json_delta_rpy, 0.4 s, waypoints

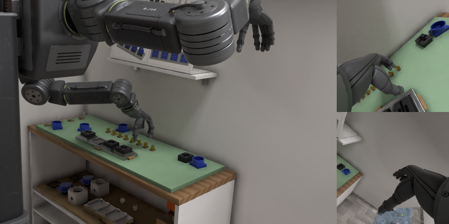R 400 -406 455, 0 0 -100, 100 0 0, 81, tips 13 -10 103, 18 89 104, 3 90 105, -11 90 102, -24 88 86. L 456 29 83, 0 0 -100, -100 -1 0, 54, tips 13 -6 105, 20 -72 106, 6 -72 105, -8 -34 56, -18 -33 50. Base. Camera -501 -945 550, 72 64 -26, 68 -73 6

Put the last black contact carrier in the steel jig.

{"right": {"position": {"x": -0.5, "y": 0.3, "z": 0.1}}, "left": {"position": {"x": 81.4, "y": -140.1, "z": -15.2}, "rotation": {"roll": -0.1, "pitch": 0.4, "yaw": 2.2}, "thumb": {"thumb_x": 0.1, "thumb_y": 0.2, "thumb_z": 0.0}, "index": {"index_x": 0.0, "index_y": -0.2, "index_z": 0.0}, "middle": {"middle_x": 0.0, "middle_y": -0.2, "middle_z": 0.0}, "little": {"little_x": 0.2, "little_y": -0.1, "little_z": -0.5}}, "base": {"forward": -0.1, "left": 0.1, "turn_left": 0.0}}
